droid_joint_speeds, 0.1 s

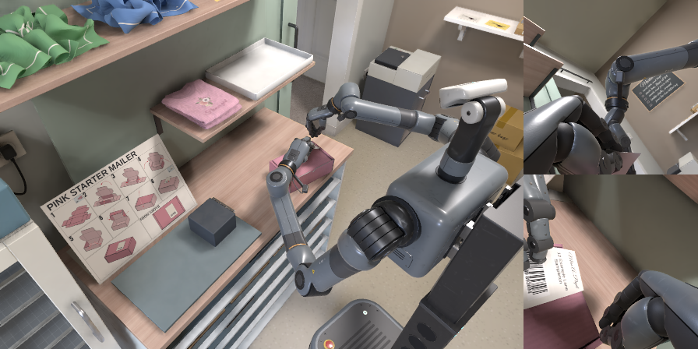R joints 40 52 -37 107 56 -67 19, 625 -154 986, -1 0 -100, 86 52 -1, 0, tips 16 41 123, 24 52 125, 6 51 124, -13 52 121. L joints 14 16 -22 88 -61 44 87, 547 -51 1020, 31 -83 -47, -16 44 -88, 0, tips 17 -39 123, 24 -51 124, 6 -51 124, -14 -42 56. Torso joints 683. Base. Camera -167 750 1933, 55 -44 -71, -62 -78 0

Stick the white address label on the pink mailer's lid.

[0.07, -0.09, -0.07, -0.07, 0.03, 0.01, -0.09, 1.00, 0.000, 0.000, 0.000, 0.000, 0.000, 0.000, 0.000, 0.000, 0.000, 0.000, 0.000, 0.000, 0.12, -0.09, -0.02, -0.35, 0.13, 0.25, -0.22, 0.99, 0.000, 0.000, 0.000, 0.000, 0.000, 0.000, 0.000, 0.000, 0.000, 0.000, 0.000, 0.000, -0.001, 0.000, 0.000, 0.00]
